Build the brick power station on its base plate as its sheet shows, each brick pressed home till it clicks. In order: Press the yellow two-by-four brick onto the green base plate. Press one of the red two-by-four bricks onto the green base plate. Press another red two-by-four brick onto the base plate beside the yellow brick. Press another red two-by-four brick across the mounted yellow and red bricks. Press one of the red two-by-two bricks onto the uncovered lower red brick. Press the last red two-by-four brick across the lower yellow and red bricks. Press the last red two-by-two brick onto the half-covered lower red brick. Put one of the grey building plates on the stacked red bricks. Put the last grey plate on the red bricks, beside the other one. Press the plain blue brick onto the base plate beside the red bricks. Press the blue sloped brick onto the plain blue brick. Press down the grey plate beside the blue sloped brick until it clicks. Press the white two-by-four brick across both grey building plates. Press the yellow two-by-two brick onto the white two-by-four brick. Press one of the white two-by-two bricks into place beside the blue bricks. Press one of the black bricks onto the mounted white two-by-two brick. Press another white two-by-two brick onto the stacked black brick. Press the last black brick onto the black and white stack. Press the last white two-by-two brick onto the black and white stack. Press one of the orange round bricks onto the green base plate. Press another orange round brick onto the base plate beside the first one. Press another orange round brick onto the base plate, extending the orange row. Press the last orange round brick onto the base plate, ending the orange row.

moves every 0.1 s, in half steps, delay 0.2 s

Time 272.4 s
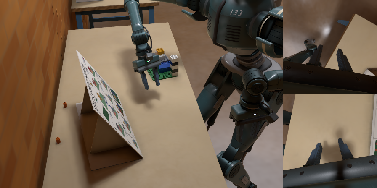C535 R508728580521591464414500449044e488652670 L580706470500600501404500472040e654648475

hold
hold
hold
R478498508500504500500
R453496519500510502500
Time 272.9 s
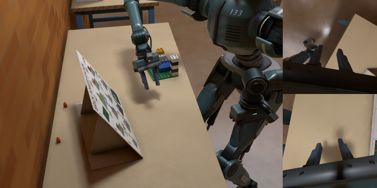C535 R507728580521591464414500449044e488652670 L580706470500600500404500472040e654648475

R429494528498516502500
R411494535498518502500
R400492539498522502500
R398492540497526504500
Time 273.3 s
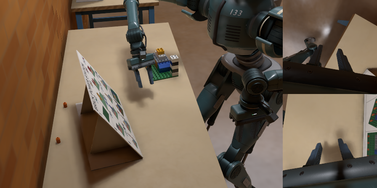C535 R501727583519591463412499453044e490653675 L580706470500600500404500472040e654648475

R397492542495528503500
R395492542495528503500
R398492540495528503500e511498515
R396492538494530501500e507498507
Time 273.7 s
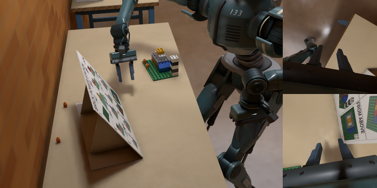C535 R476725592509590457404496472044e495653683 L580706470500600500404500472040e654648475

R395492535492530500500e502500500
R395492533491528502500e499502496
R399492524491528502500e491502486
R405494515492526500500e485502474
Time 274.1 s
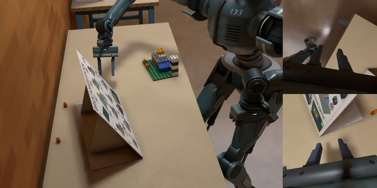C535 R454723601499588452400495494044e496653685 L580706470500600500404500472040e654647475

R414496503494522501500
R424498492494520501500
R433500480494518501500
R439502467494518501500
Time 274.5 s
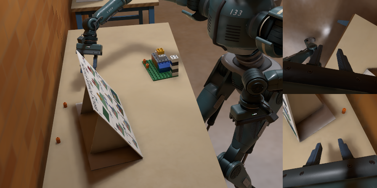C535 R433722604489585448401495513044e493654680 L580706470500600500404500472040e654648475

R453504451494516501500
R460504437492516500500
R464510419490520500500
R466516409490522500500
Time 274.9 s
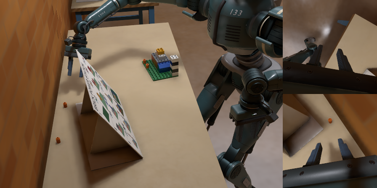C535 R421722599483582446403496524044e488656670 L580706470500600500404500472040e654648475

R472526417492518500500
R479532432494514501500
R488538461496510501500
R493534484496506501500
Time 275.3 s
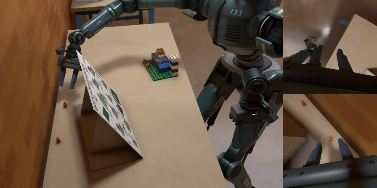C535 R413725582476579443407499538044e484661654 L580706470500600500404500472040e654647475

R496522497
hold
hold
R502500500
